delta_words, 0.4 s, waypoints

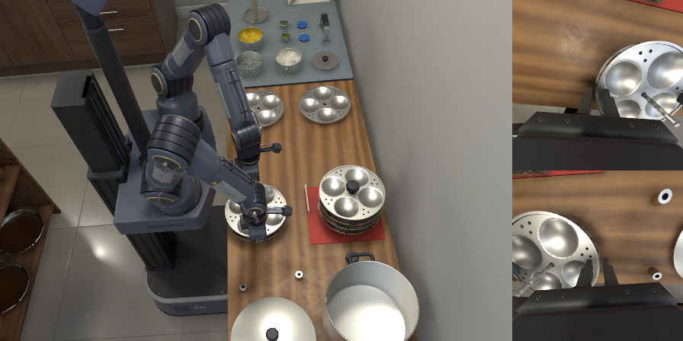R -83 1203 628, -1 100 6, 10 6 -99, 19. L -102 1203 815, 0 100 -6, 10 -6 -99, 19. Base. Camera 1276, -6 81 58, 100 7 0

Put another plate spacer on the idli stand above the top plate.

R right 15 up 20 near 15 tipnear 1 ccw 4 tipleft 4 open 23 L right 12 up 24 away 19 cw 1 open 3 B500500500
